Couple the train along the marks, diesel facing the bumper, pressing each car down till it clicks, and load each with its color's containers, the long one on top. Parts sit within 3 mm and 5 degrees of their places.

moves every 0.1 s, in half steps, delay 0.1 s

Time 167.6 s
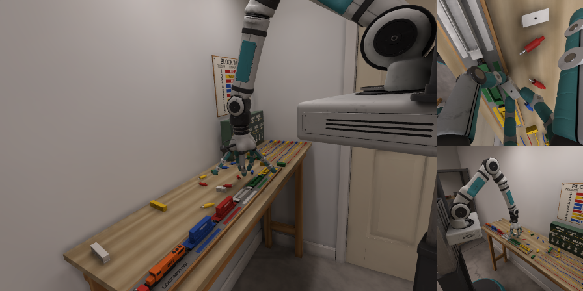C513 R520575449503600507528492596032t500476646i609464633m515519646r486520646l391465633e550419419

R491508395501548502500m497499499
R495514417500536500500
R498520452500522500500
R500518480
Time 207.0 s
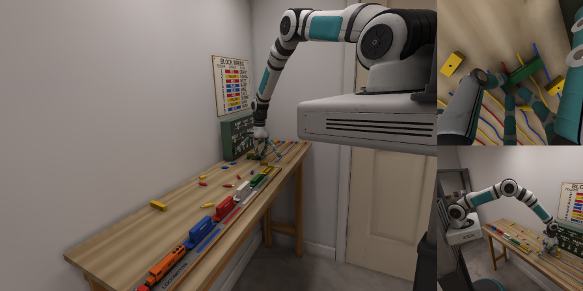C513 R548584532493600503544500590026t500479647i611463630m512516646r488517646l388464630e574451459

R500512500t500506499m497497500r503497500
R502506499i502500499
Rt500504500m497496500r503496500
R500498497499500498500t500504500m497496500r502496500
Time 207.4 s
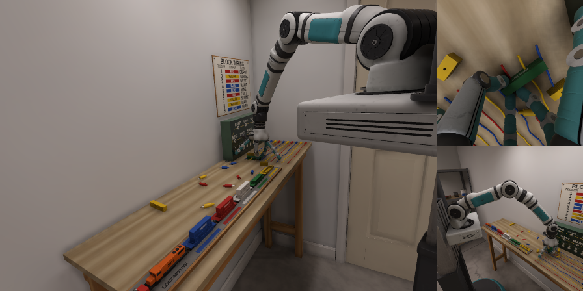C513 R548586532493600503544500590018t500484646i611463630m510514646r490515646l388464630e574452460

R499498498t500499500m497496500r499500500
Rt500502499i501500499m499498499r501498499
Ri500501500l503501502
Rt500504499i499501501r502497499l504501503
R502496499i497501502r501498499l505501504
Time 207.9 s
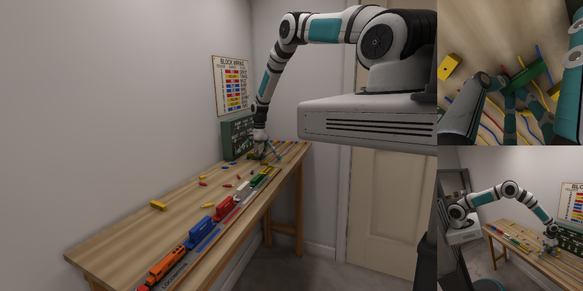C513 R548586532494600503543500590016t500484647i610464631m509513647r490513647l388464630e574452460

R502482499i497501503l503501503
R501466494500498500500
R499446474500486500500i497501502m499498499l502501502
R494438447500472500500i500500499
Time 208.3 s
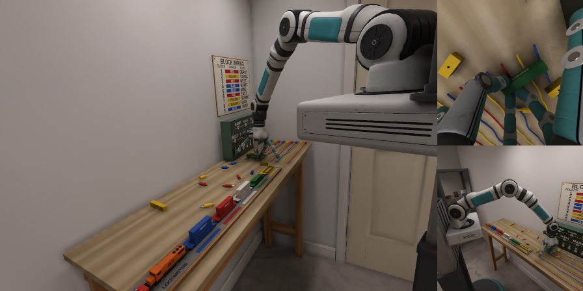C513 R548582532494600503543500590016t500485647i608465633m509513647r491513647l393465634e574450459

R488448422500456497500
R484468403500444497500i500501500
R483484394499440498500
R483490394499440498500
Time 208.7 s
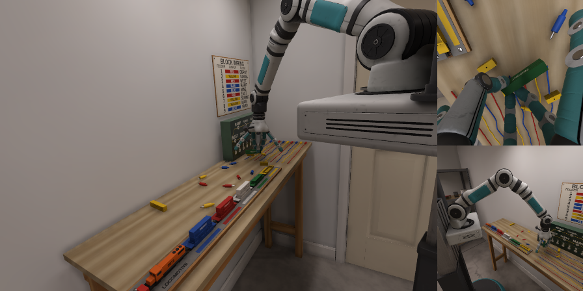C513 R545572517494600502514499599016t500485647i607465633m509513647r491513647l394465635e573435451

R483492394497440500500
R484494393497440500500
R486496395497440500500
R483498394498440501500
